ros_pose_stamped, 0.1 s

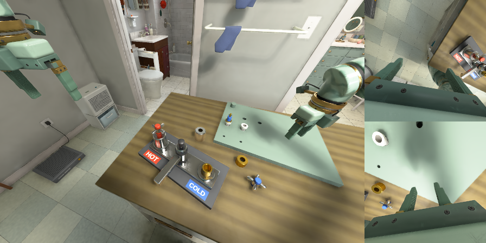R 504 -379 106, 0 0 -100, 35 -94 0, 44. L 436 368 273, 0 0 -100, 0 -100 0, 110. Base. Camera 181 7 441, 73 6 -69, 8 -100 0
right_pose: {position: {x: 0.5038, y: -0.3789, z: 0.1056}, orientation: {x: 0.984, y: 0.180, z: -0.003, w: 0.001}}
right_gripper: {position: 0.0442}
left_pose: {position: {x: 0.4359, y: 0.3683, z: 0.2729}, orientation: {x: -1.000, y: 0.000, z: 0.000, w: 0.001}}
left_gripper: {position: 0.1100}
base: {forward: 0.0000, left: 0.0000, turn_left: 0.000}

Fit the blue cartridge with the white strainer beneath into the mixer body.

right_pose: {position: {x: 0.5344, y: -0.3312, z: 0.1060}, orientation: {x: 0.987, y: 0.158, z: 0.001, w: 0.002}}
left_pose: {position: {x: 0.4357, y: 0.3683, z: 0.2729}, orientation: {x: -1.000, y: 0.000, z: 0.000, w: 0.000}}
base: {forward: -0.0001, left: 0.0000, turn_left: 0.000}
